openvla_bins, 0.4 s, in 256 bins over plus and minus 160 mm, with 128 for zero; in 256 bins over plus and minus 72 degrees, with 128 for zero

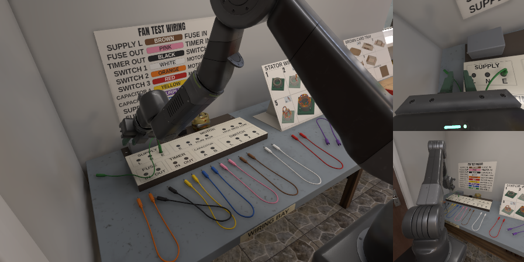R -231 37 758, -54 46 70, 79 0 61, 24. Base. Camera 1335, -9 -87 -49

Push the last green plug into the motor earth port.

119 136 128 134 117 118 55 128 128 128
